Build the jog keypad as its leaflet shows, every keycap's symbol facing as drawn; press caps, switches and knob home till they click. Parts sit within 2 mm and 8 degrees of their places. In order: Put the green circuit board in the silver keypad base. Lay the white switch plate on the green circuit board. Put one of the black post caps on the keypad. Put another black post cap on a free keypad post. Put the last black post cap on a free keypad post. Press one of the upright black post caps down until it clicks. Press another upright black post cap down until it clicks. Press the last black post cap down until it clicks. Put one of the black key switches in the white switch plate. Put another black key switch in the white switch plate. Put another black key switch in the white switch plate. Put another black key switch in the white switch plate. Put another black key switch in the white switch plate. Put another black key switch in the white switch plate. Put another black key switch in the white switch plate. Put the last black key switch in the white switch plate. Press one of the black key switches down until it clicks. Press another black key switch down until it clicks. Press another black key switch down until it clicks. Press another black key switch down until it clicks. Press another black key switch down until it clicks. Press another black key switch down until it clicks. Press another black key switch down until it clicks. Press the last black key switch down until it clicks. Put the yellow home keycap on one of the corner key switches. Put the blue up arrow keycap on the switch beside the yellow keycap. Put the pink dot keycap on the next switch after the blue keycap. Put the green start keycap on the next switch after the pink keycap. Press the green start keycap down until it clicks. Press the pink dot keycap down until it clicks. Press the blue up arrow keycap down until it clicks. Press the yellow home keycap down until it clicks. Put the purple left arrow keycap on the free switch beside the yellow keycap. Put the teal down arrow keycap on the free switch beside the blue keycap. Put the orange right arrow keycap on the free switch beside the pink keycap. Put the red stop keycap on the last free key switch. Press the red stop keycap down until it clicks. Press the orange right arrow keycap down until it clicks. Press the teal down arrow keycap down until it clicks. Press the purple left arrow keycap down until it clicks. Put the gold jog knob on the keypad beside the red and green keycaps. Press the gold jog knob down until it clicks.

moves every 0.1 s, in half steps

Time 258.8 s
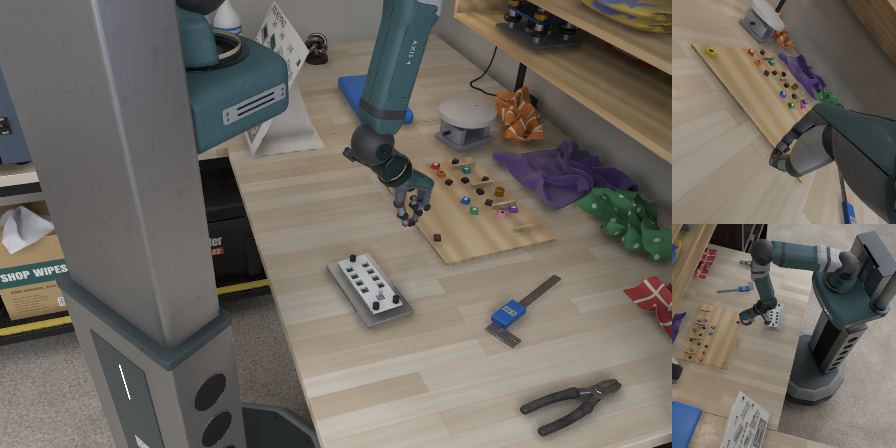C537 R542678490501600498586500550001t515535624i516558626m507544564e533538481

R416502411498510500500m500501498
R416504411498512500500
R424506416498514499500
R443514438498510499500
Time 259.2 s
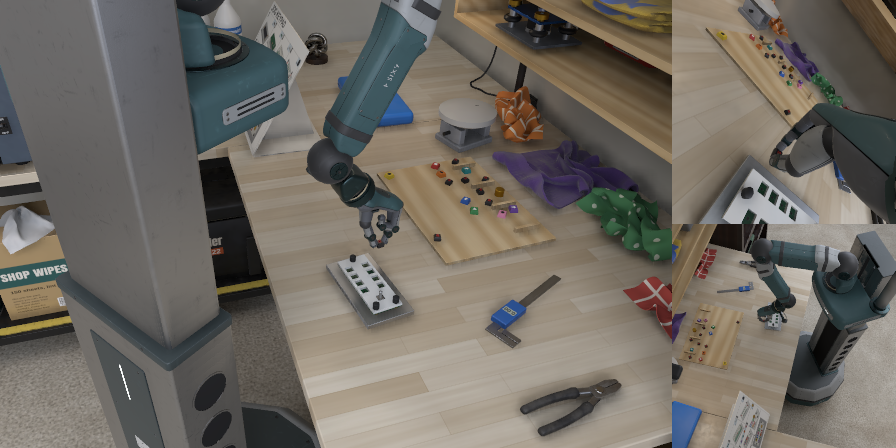C537 R527678475501600497590500544002t515535624i516558626m507545563e537546474

R466520463498506500500
R483518481500504500500
R491512488500504500500
R496506493
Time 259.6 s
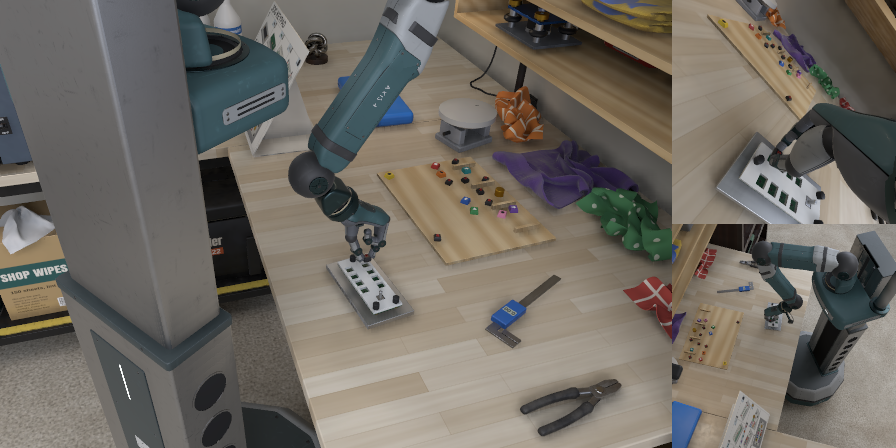C537 R521681468502600497592500539002t515535624i516558626m507545562e538553471

R497504497
hold
hold
hold
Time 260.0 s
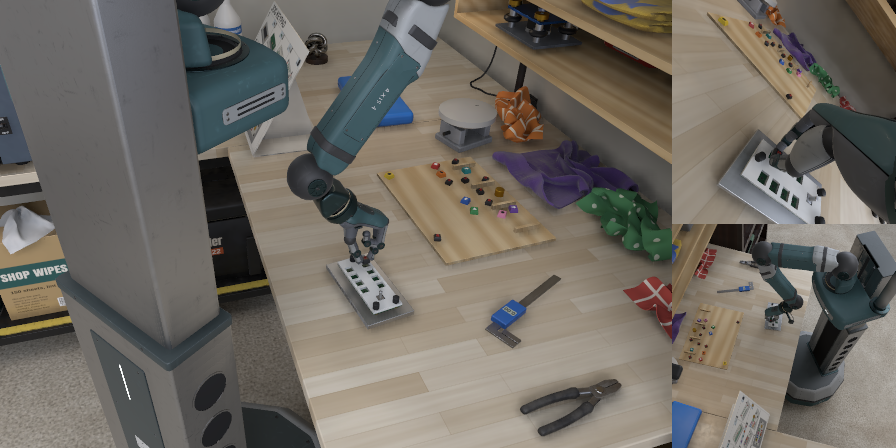C537 R520682467502600496592500539002t515535624i516558626m507545562e538554470

R501504498
R503508497
R502510500500502500500
R500508500
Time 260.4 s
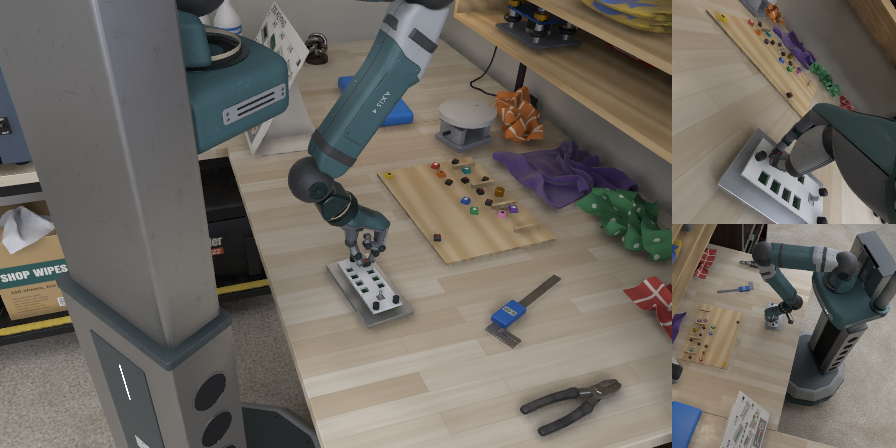C537 R521683467502600497592500539002t515535624i516558626m507545562e538555470

hold
R500504500
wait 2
R500500500
R500498498
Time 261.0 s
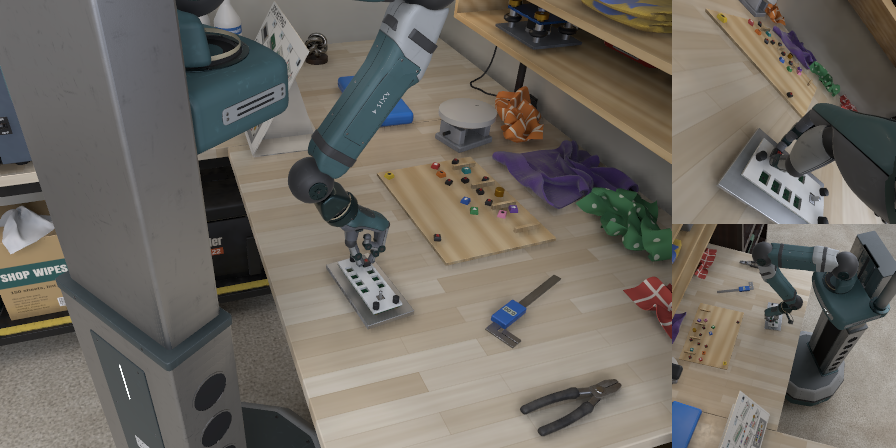C537 R521683467501600497592500538002t515535624i516559626m507545562e538555470

R500496498
R498498499
R498502500
hold
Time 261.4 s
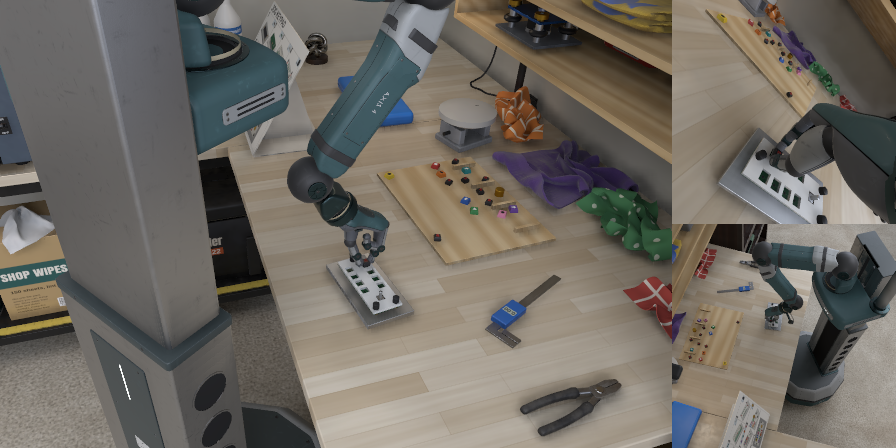C537 R520683467502600497592500538002t515535624i516559626m507545562e538555470

R500504500
R500504500
R500504500
Rt503510497
hold
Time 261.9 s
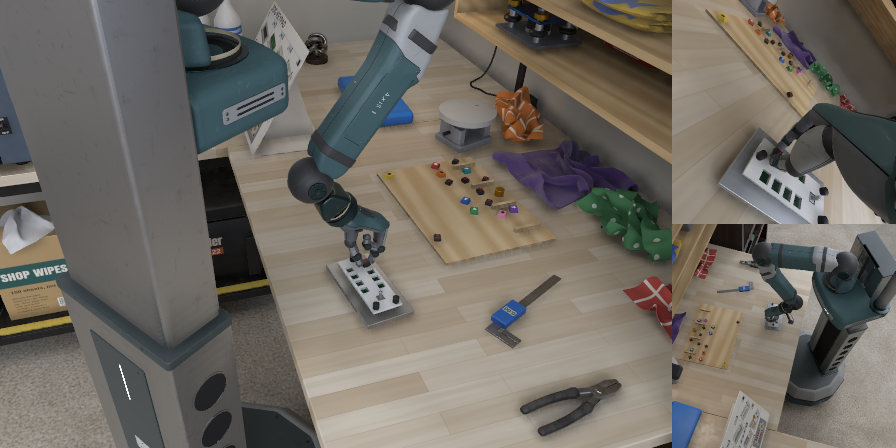C537 R520683467501600497592500538002t515535624i516559626m507545562e538555470

hold
R499504502493488498500
R499504502488480495500
R499504502490484494500
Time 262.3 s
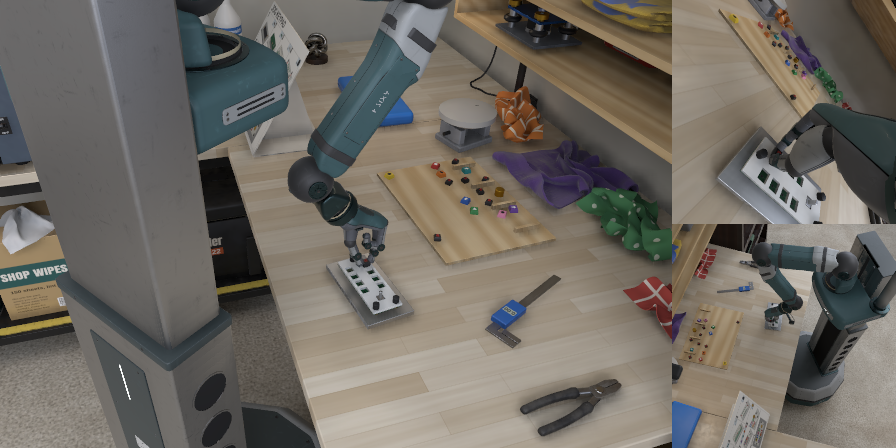C537 R520683467504600492589500546001t516535624i516559626m507545562e538555471

R498504500498496499500
R501504498512520505500
R502504493523538509500
R501504496518532508500
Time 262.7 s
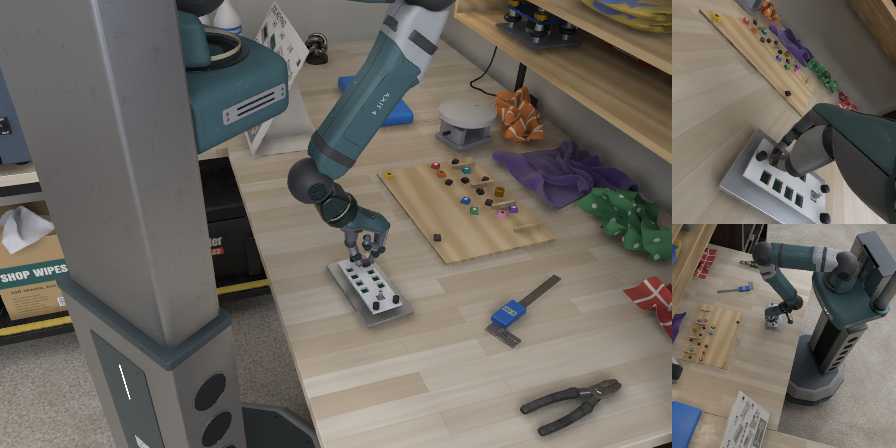C537 R520683467500600501595500532001t516535624i516559626m507545562e538555469

R500504498507512502500
R500504500495492497500
R499504502488482495500
R499504502491484496500
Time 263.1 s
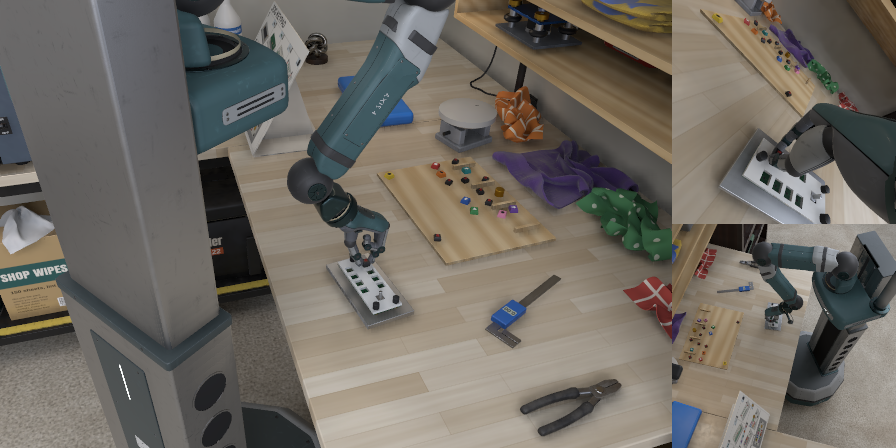C537 R520683467501600497593500537001t517535624i516559626m507545562e538556470

R500504500t500510497
hold
hold
R500502500
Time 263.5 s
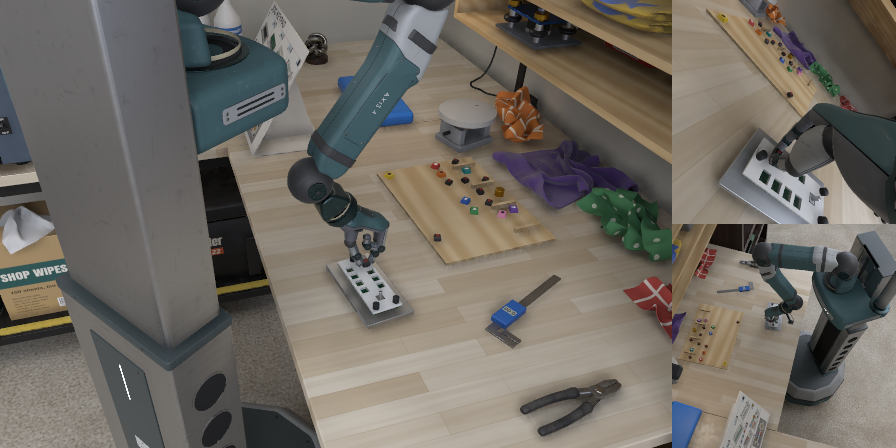C537 R520683467502600496592500539001t516536624i516559626m507545562e538555470

R500500500
R500500498
hold
hold
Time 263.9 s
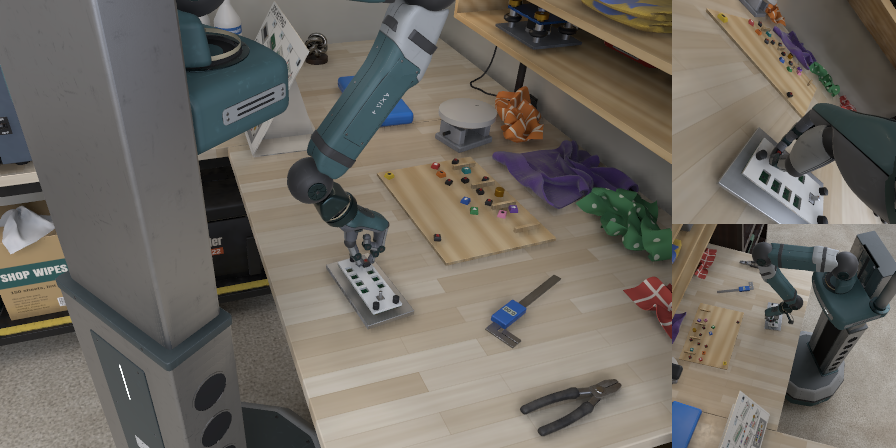C537 R520683467502600496592500539001t516535624i516559626m507545562e538555470

R500502500
hold
hold
Rt500505499i501494499
Rt501500500i500499500
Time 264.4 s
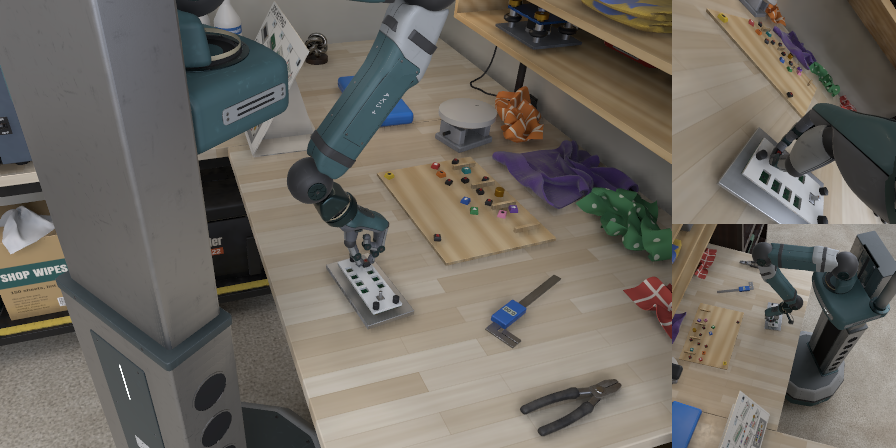C537 R520683467502600496592500539001t516535624i516559626m507545562e538555470

Rt500498500i500502500
Rt500496500i499504499
Rt500492500i500507499m500500502
Rt500491500i500507499m500499507
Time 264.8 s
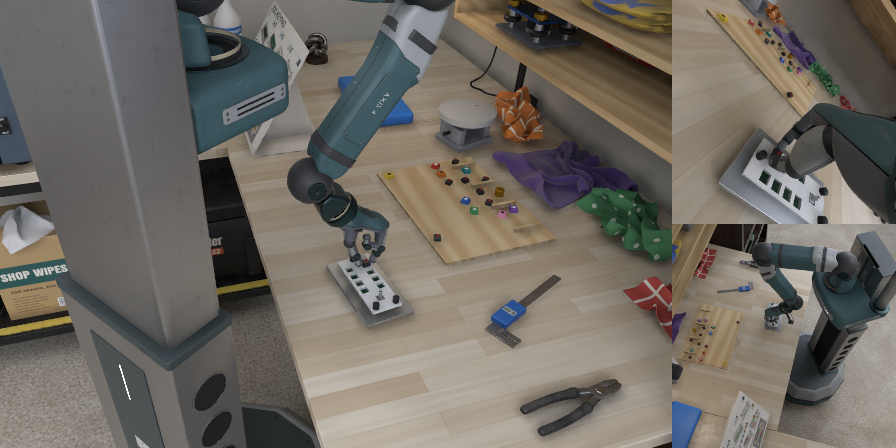C537 R520683467502600496592500539006t516533624i515563625m507545563e538555470

Rt500490500i500504500m500499505
Rm500498505
Rt499494500m499500505
Rt499497501i500499500
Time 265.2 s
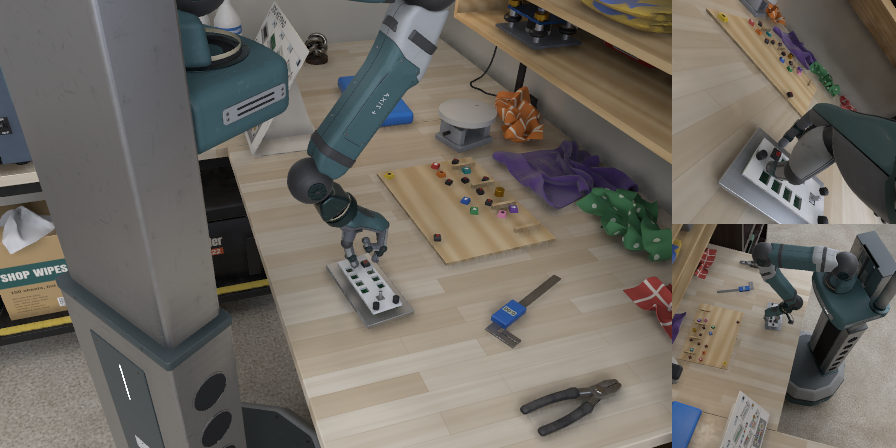C537 R520684467502600496592500539016t515524624i515567625m507543569e538556470

Rm500501504
R500498498
R500498498t500500501m500500502
Rt500502500
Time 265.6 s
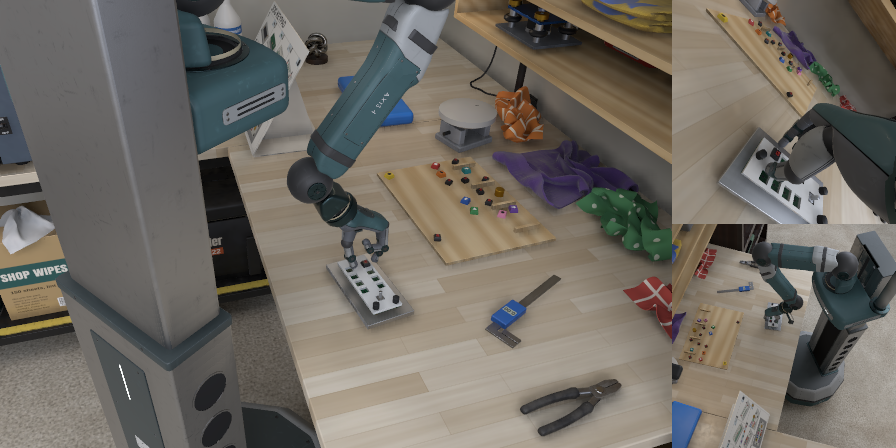C537 R520683467502600496592500539017t515523625i515567625m506543574e538555470

Rt500504500
hold
hold
R509482504502502501500t500498500i500503500
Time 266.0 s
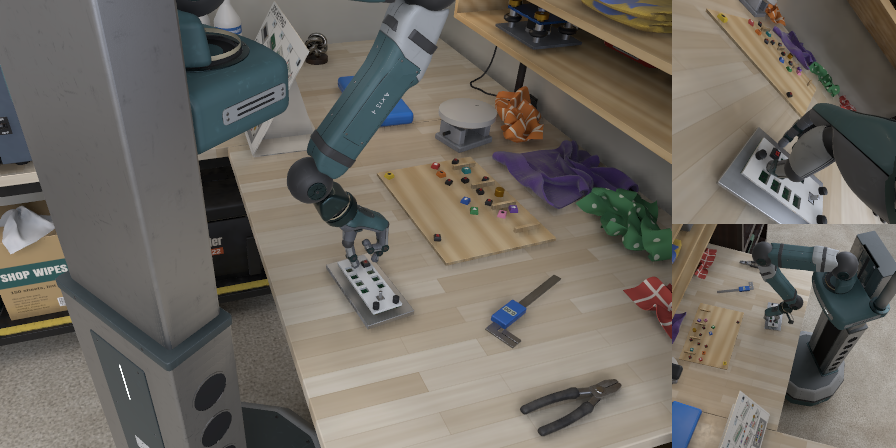C537 R520683467502600496592500539014t515526625i515567625m506543574e538555470

R521468511504506501500
R550468527509510502500
R576482543514516505500
R595490553518520506500
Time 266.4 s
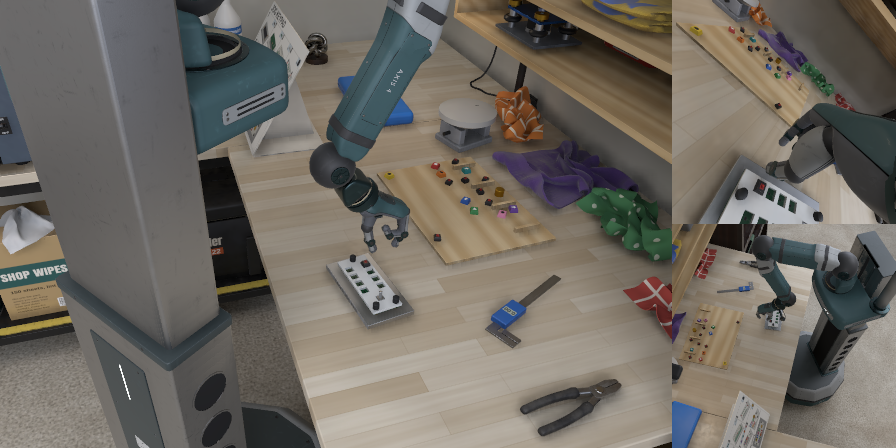C537 R532678473499600504595499530018t515524625i515570625m506543574e538545471

R600496554520522505500
R600500554519524503500
R597504552519522503500
R583512545516518504500
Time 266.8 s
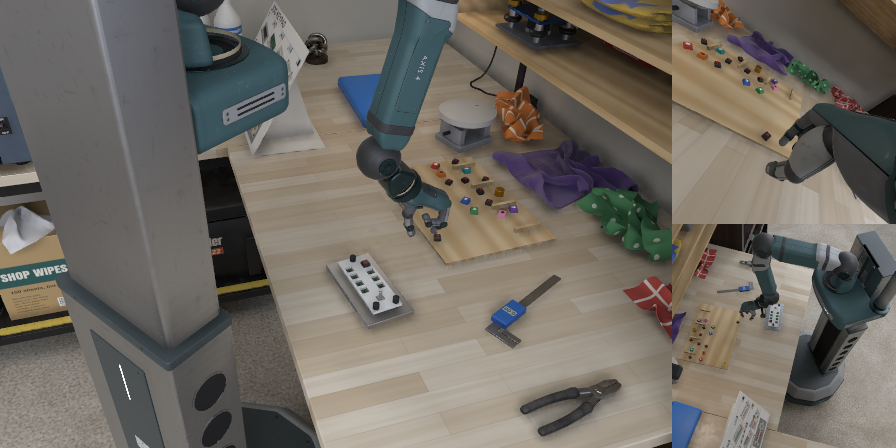C537 R552678485498598518599500515018t515524625i515570625m506543574e537540472

R562520534513514503500
R533514519
R514504505504504499500
hold
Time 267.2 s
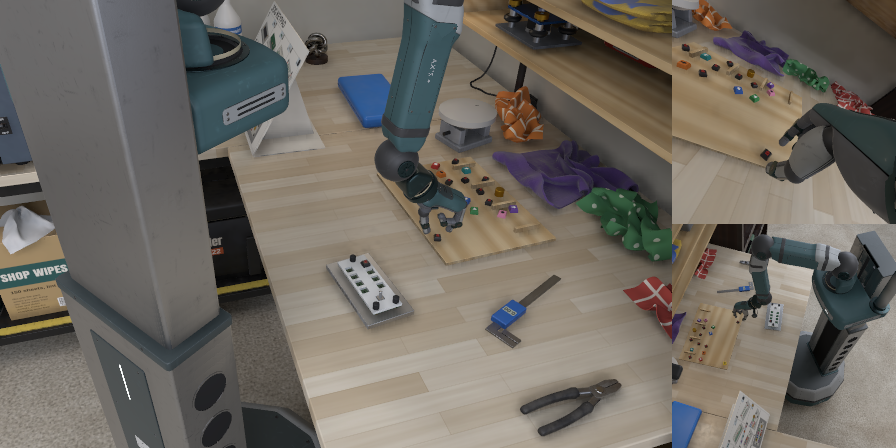C537 R558681488498597522600500509018t515524625i515570625m506543574e537542473

R500502498500500500500
hold
hold
R503512512500496500500
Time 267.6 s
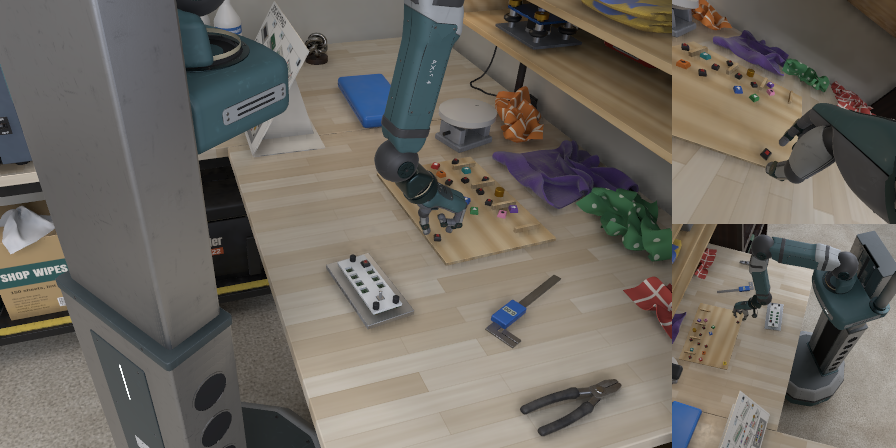C537 R558681488498598522600500510018t515524625i515570625m506543574e537542473

R508524523500494500500
R507530521
R504526507
R500516500
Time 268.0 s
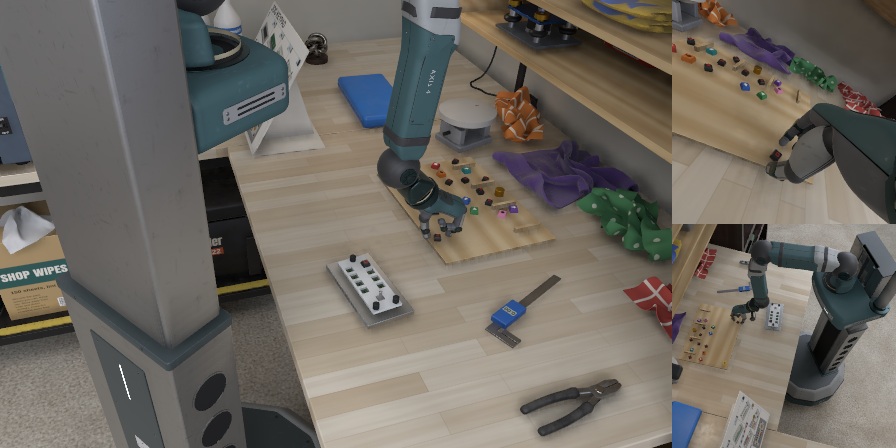C537 R559687491497598522599500512018t515524625i515570625m506543574e537547475

hold
hold
hold
Rt500507500i499495500
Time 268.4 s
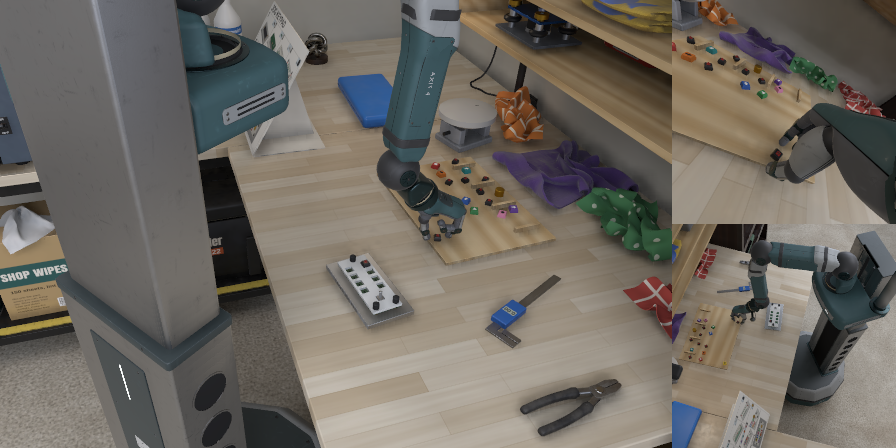C537 R559687491497598522599500512018t515524625i515570625m506543574e537548475

hold
Ri500495500
Rt500506500i500494500
Rt500505500i501494500
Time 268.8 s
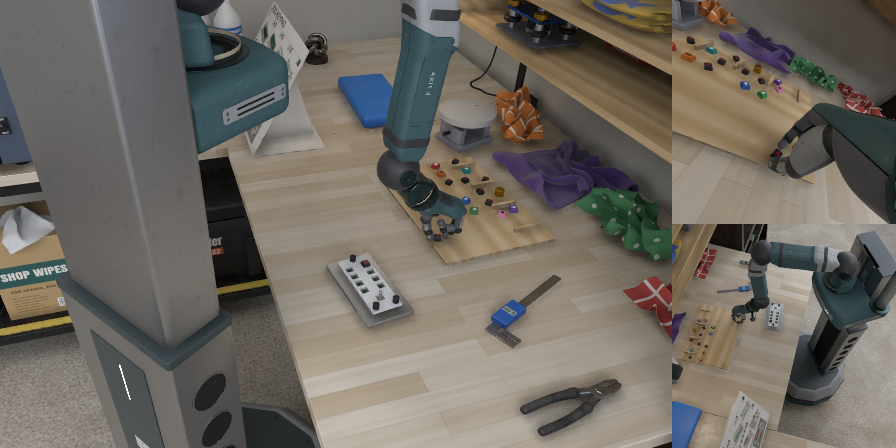C537 R559687491497598522599500512006t515532625i515563626m506543574e537548475

Rt500505500i501494500
Rt500506500i501494500
Rt500502499i500498499
Rt500505498i500496498m500500498
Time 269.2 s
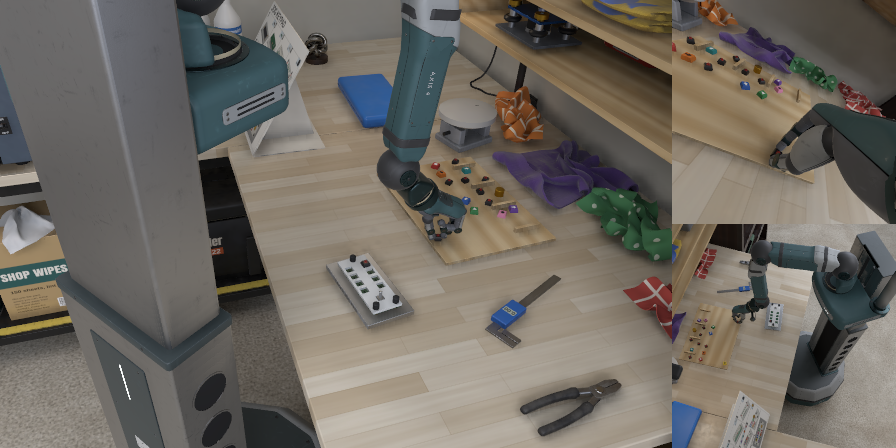C537 R559687491497598522599500512002t515535625i516560626m506543574e537548475

Rm500500497
R500500500496494499500t501506499i501494499
R500498502487484497500t501506499m500500497
R501498504481472497500
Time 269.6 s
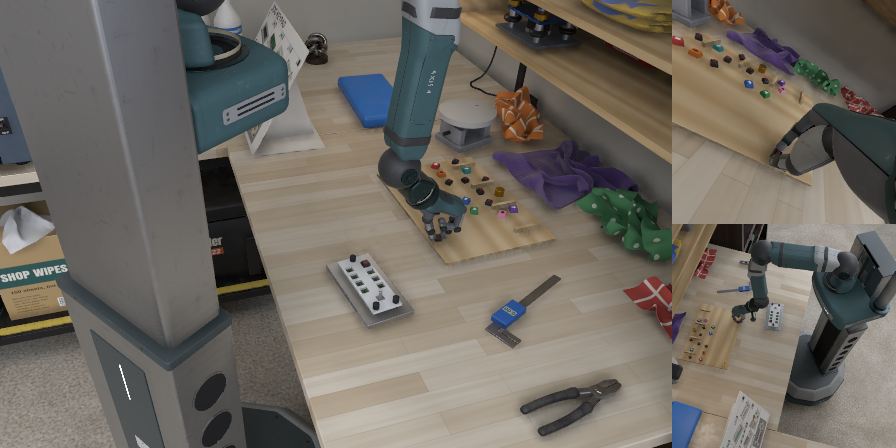C537 R559687491497599516598500519001t515535625i516559626m506544570e537548475

R499500506476466494500
R499500506475462492500m500500498
R499500506475462490500
R498500507477464489500
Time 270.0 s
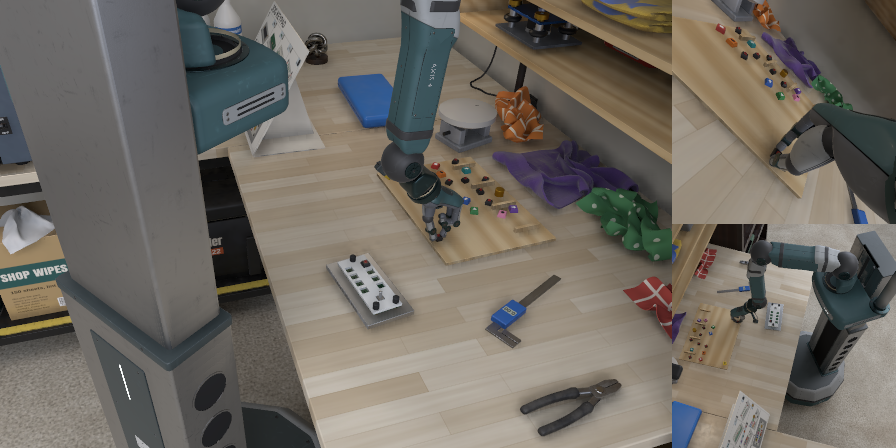C537 R560687492500600500591500542001t515535625i516559626m506544569e536546477

R497502505479466491500
R497502503485476491500
R499502502493488496500
hold
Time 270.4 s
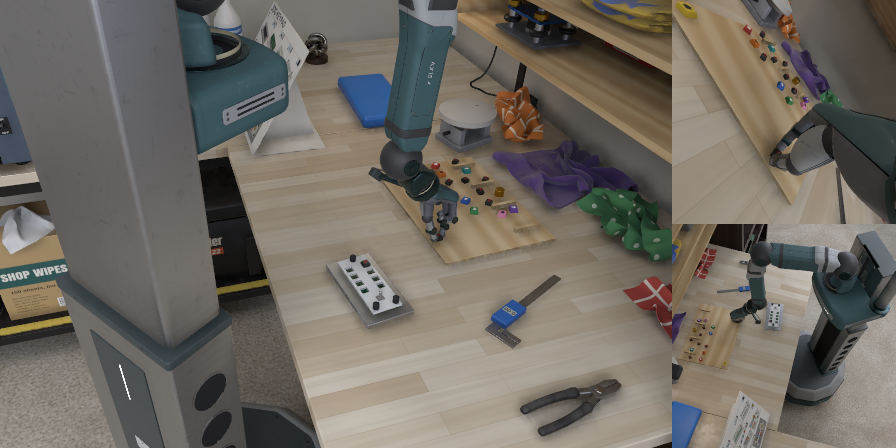C537 R559687492507599490582500557001t515535625i516559626m506544568e535546478

hold
hold
R500500500t500503499i500497499
R500498500t501500500i500499500
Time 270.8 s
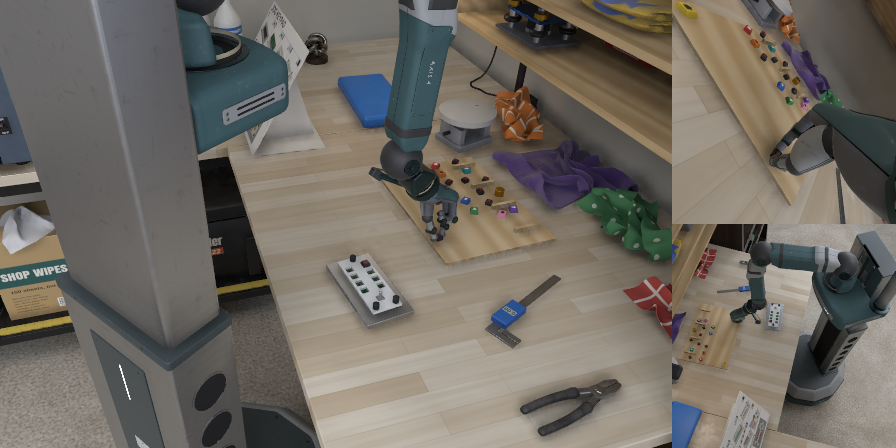C537 R559687492507599490582500557001t515535625i516559626m506544568e535546478

Rt500498500i500502500
R500500500502502501500t500496500i500504500
R500500498507512504500t500489499i500511499m500500502
R501502498512520507500t500489499i499511499
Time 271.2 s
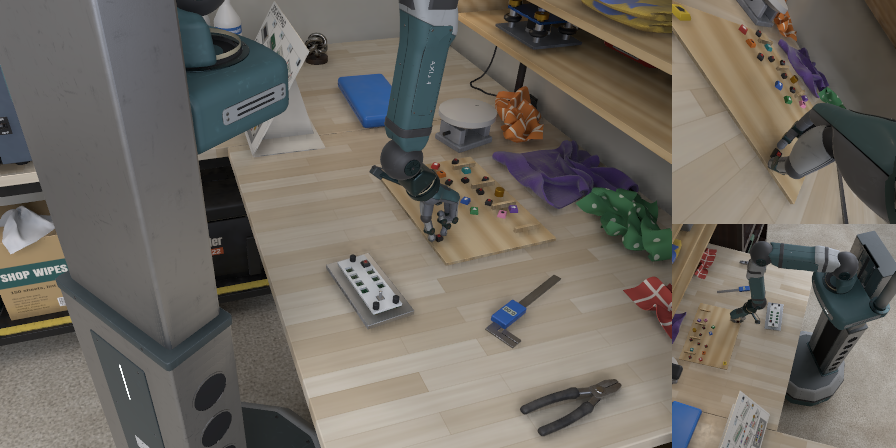C537 R559687492504600493585500553011t515529625i516566626m506544569e535546478

R501502498510516506500t500492500i499507500m500500502
Rt500497500m500500502
Ri500499500m500500502
Rt500501500m500500502
Rm500500502
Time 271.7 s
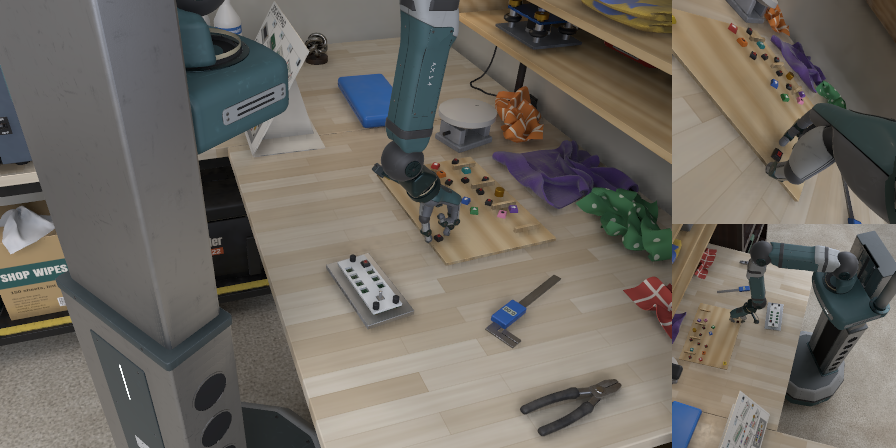C537 R559687492502600496588500548018t515524624i515570625m506543572e536546477

R503500497502504501500m500500502
R503500497502506501500m500500502
R503502497
hold
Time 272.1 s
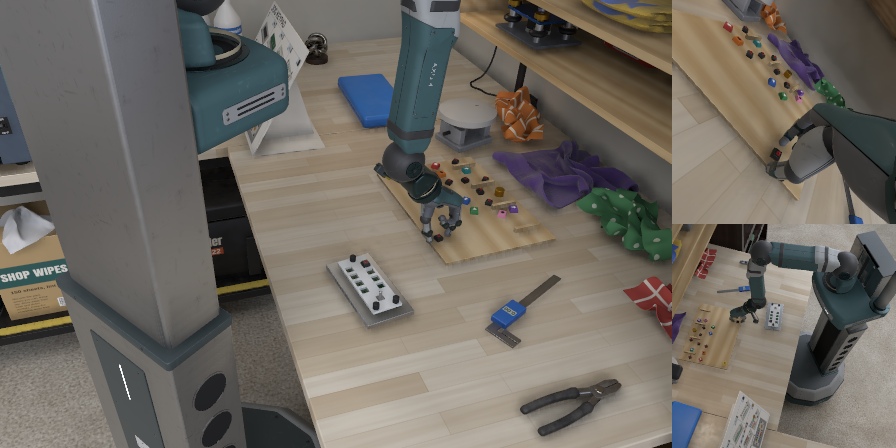C537 R560687491502600497589500546017t515524624i515570625m506543574e536546477

R500500500
hold
Rt500505500i500496500
hold
Rt500505500i500496500
R500498500t500505500i500495500
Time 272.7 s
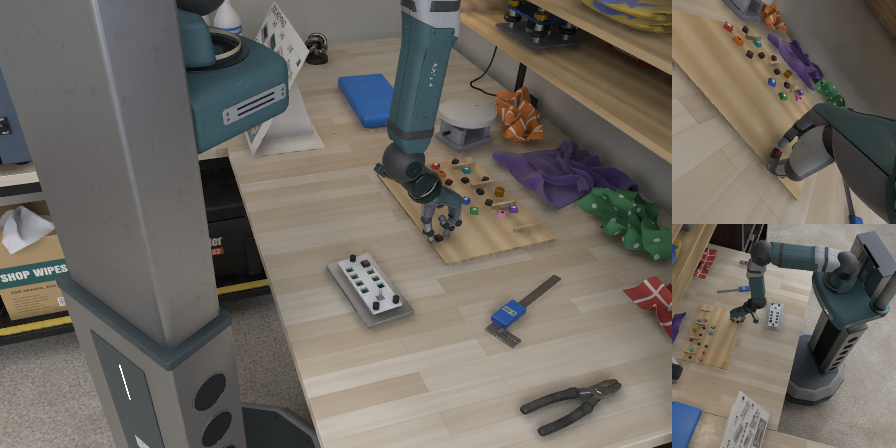C537 R560687491502600497589500546011t515528624i515566625m506543574e536546477

Rt500504500
Rt500504500i500495500
Rt500505500i500495500
Rt500505500i501495500
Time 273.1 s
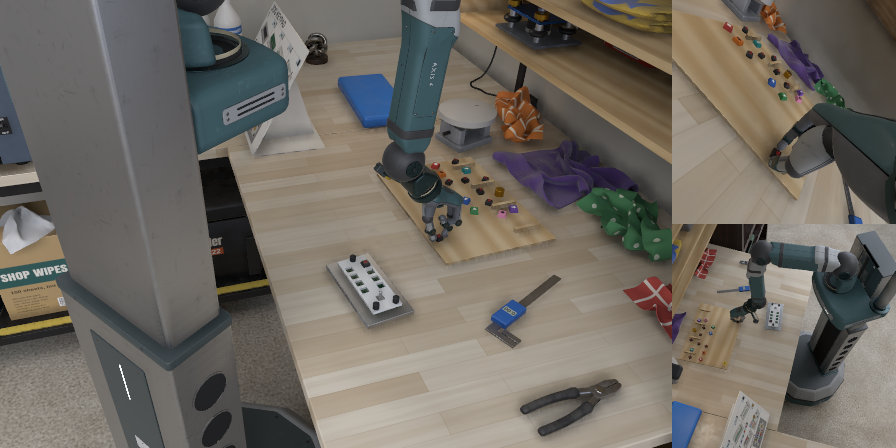C537 R560687491502600497589500546004t515533625i515561626m506543574e536546477

Rt500505500i501495500
Rt500502499i500498499
Rt500505498i500494498m500500499
Rt501509496i501491496m500500497
Rt501510497i502490497
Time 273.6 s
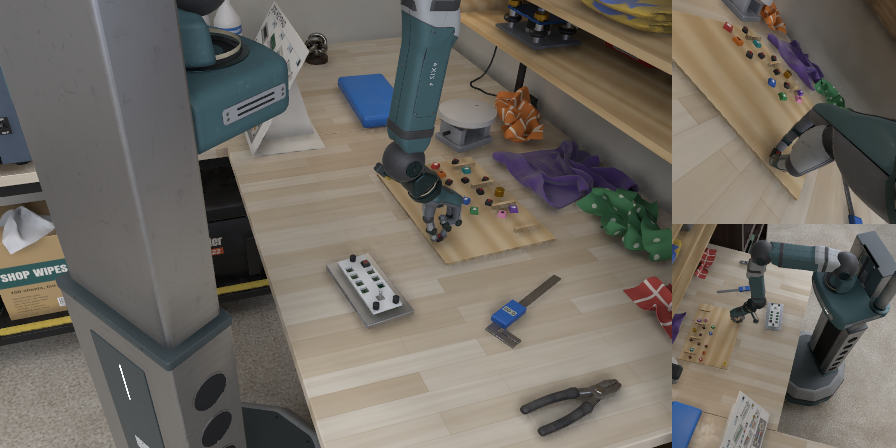C537 R560687491502600497589500546001t515535624i516558625m506543573e536546477

Rt501510497m500500497
Rt501510497m500500497
Rm500500497
Rm500500497
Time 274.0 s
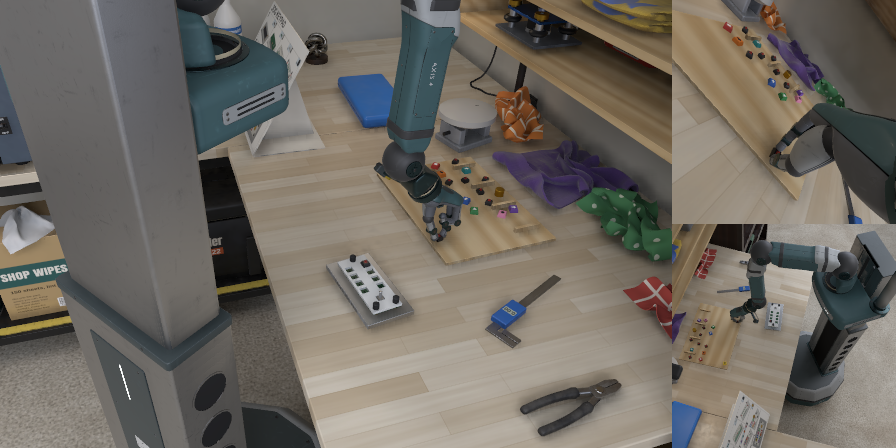C537 R560687491502600497589500546000t515536624i516558625m507544569e536546477

hold
Rm500500497
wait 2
R500498500m500500497
R500496500
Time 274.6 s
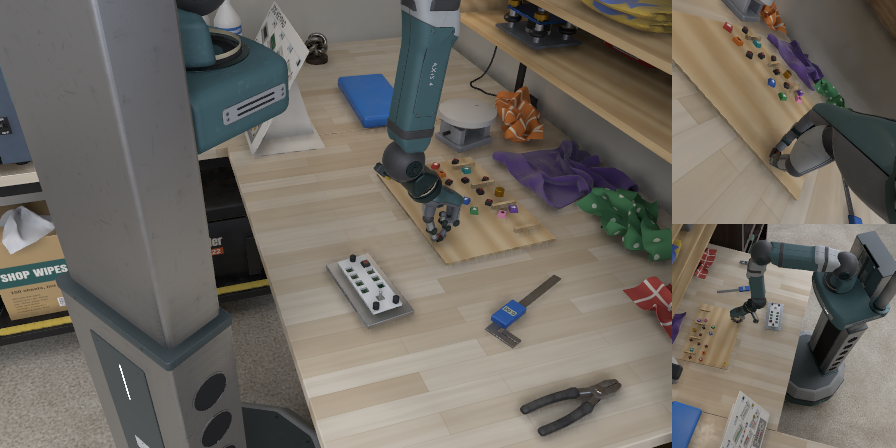C537 R560687491502600497589500546000t515536624i516558625m507544565e536546477

R500492500
R500486498m500501499
R493472496
R479462489
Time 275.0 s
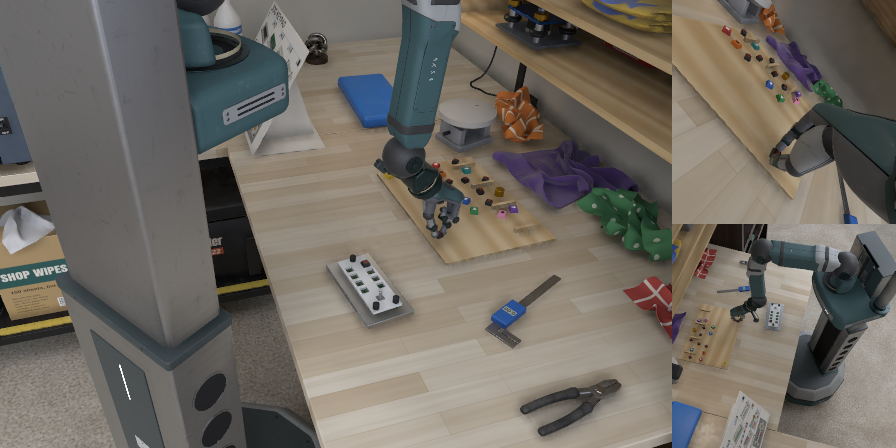C537 R559684491502600497589500546000t515536624i516558625m507545563e536542477

R449462469500502500500
R420472452
R403486439500504500500
R398496437
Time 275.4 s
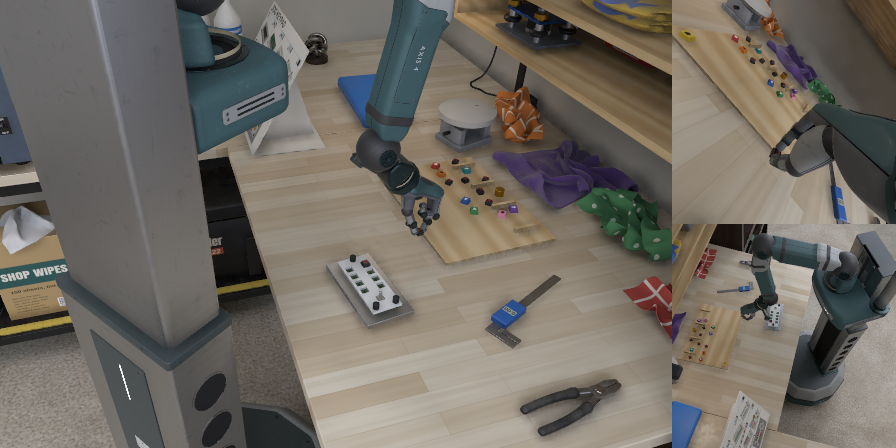C537 R548677484502600497589500545000t515536624i516558625m507545563e536538475

R396502437498504500500
R396502437498504500500
R396504437500506500500
R403508439500508500500
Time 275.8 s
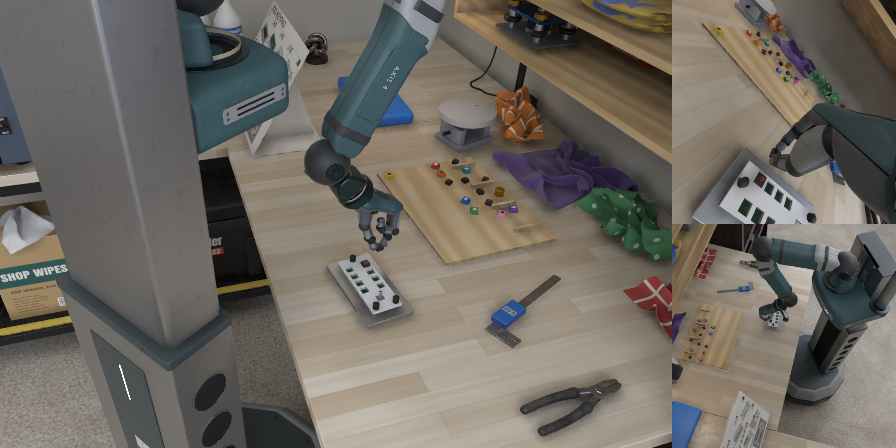C537 R527677472502600496591500542000t515536624i516558625m507545563e538547472

R427514456
R456520474498504500500
R478518487
R490512492t502510497
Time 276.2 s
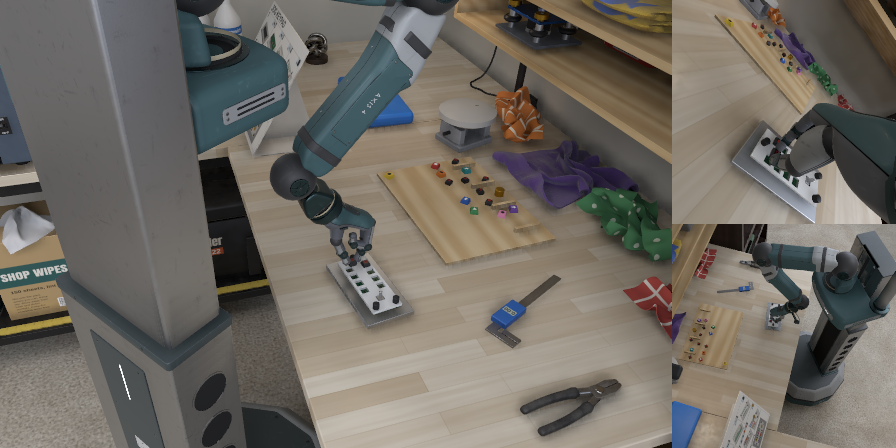C537 R513680464502600496592500539000t515536624i516558625m507545563e538557469

R495506495
hold
hold
hold
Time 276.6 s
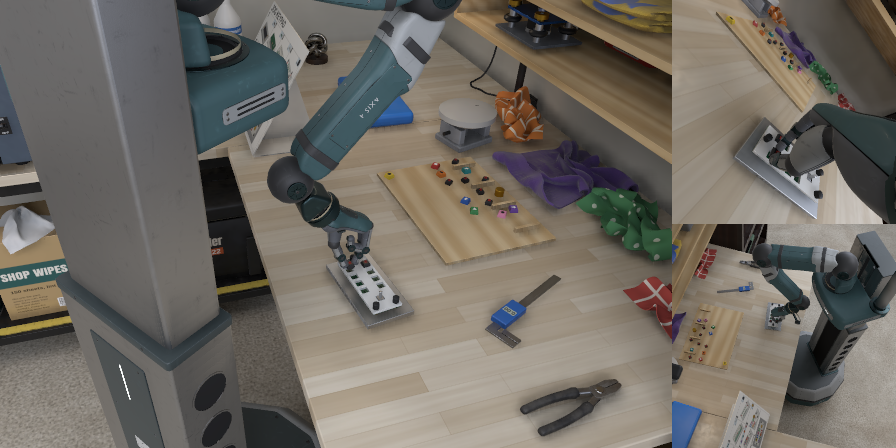C537 R513681463502600495592500539000t516536624i516558625m507545563e538559469

R500504500
R498508500
R498508500
R500506500
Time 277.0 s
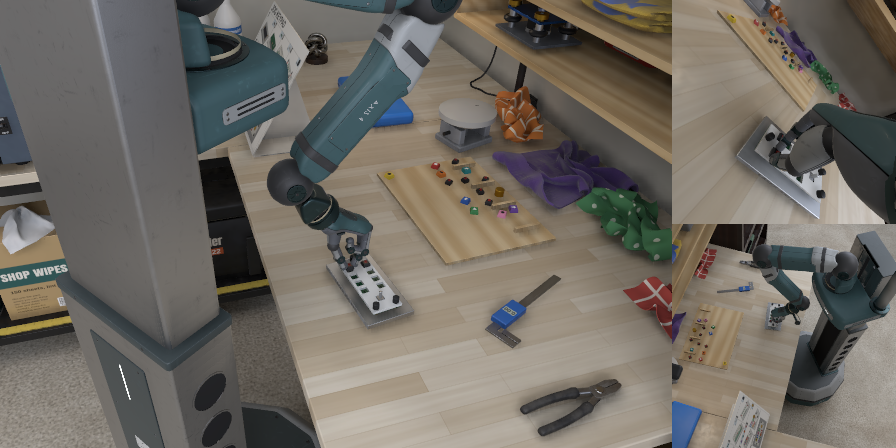C537 R513682463502600495592500539000t516536624i516558625m507545563e538560469

R500504500
R500504500
hold
hold
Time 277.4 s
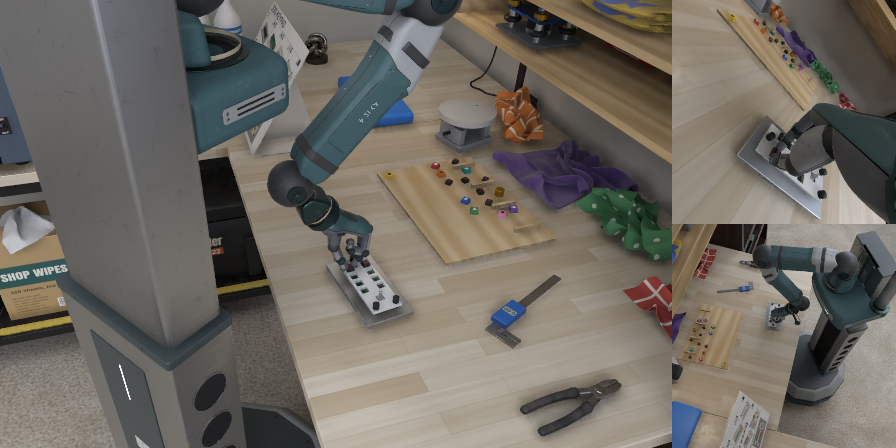C537 R513683463502600495592500539000t516537624i516558625m507545563e538560469

hold
hold
Rt501504499i501495498
Rt500499500i500499500
Rt500498500i500502500
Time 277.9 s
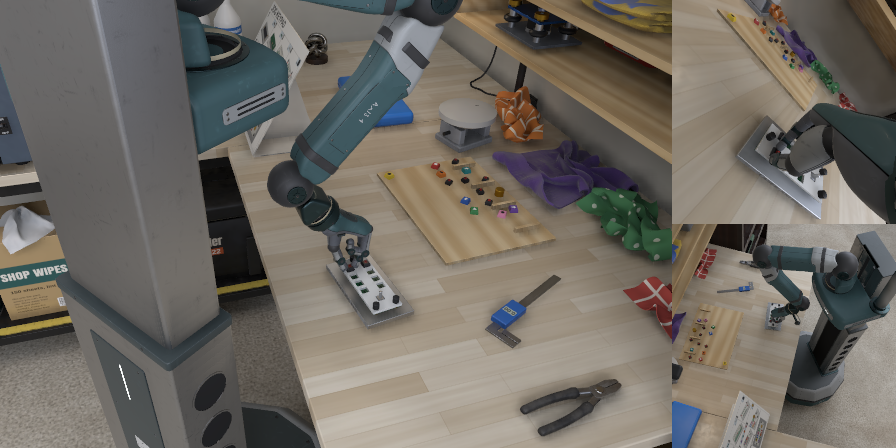C537 R513683463502600495592500539001t516536624i516559625m507545563e538560469

Rt500496500i500504500
Rt500494500i499506500m500500502
Rm500499505
Rt499496500i499503500m500499504
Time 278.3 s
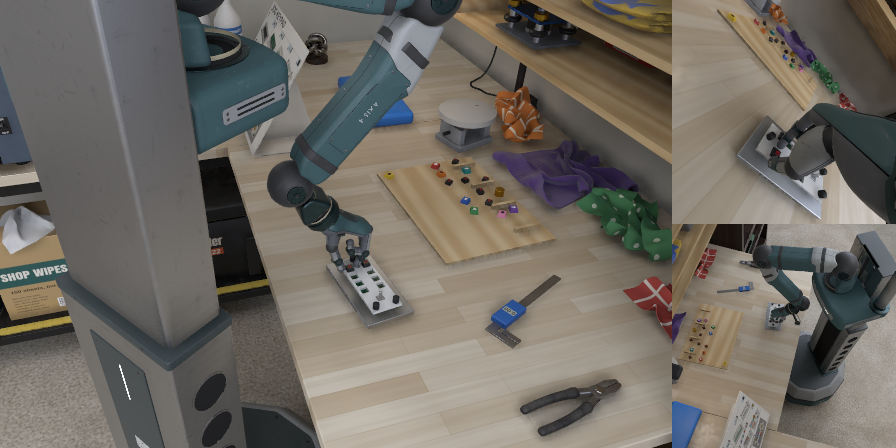C537 R513683463502600495592500539009t516530624i516564626m507544565e538560469

Rm500499507
R500492502m500500504
R503476505500498500500m500501504
R518468524500492500500m500500502
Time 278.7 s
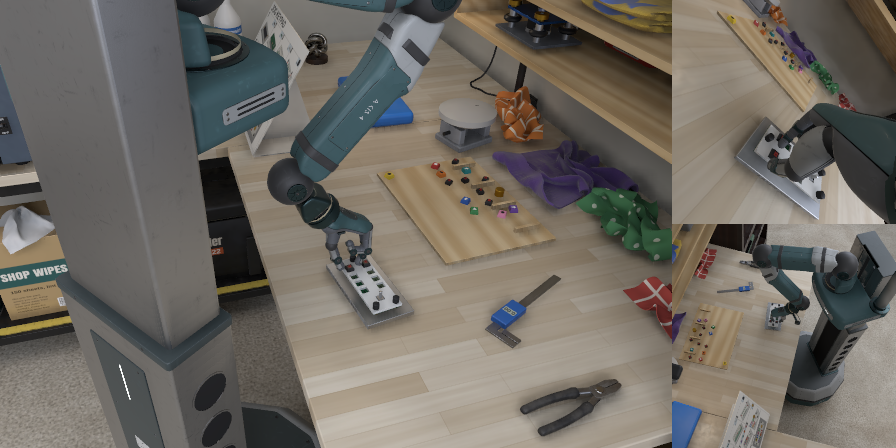C537 R513682463502600495592500539011t515529624i515565626m507543571e538558469

R542472554500482498500m499500502
R563484581498474499500m499500502
R574492599498472499500m500500502
R578496607498474499500
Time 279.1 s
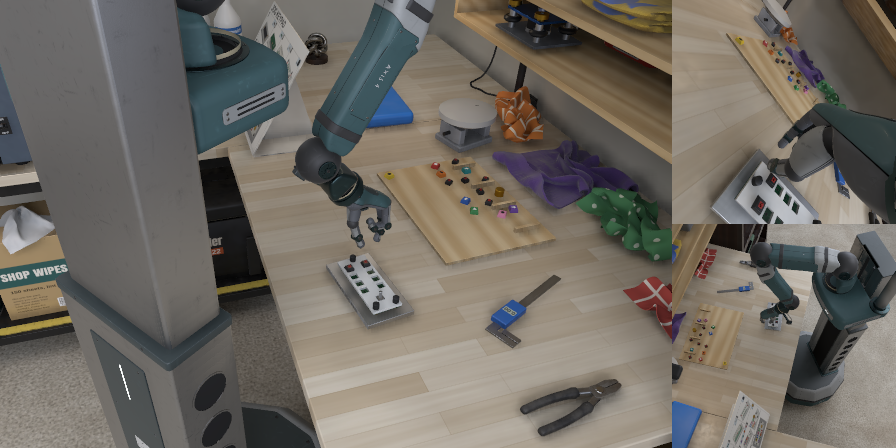C537 R524677478504600494585500553011t515529624i515566626m506544573e534545480

R580498606498478499500m500500501
R580498606498480499500
R580498608498482499500
R578498608497482497500
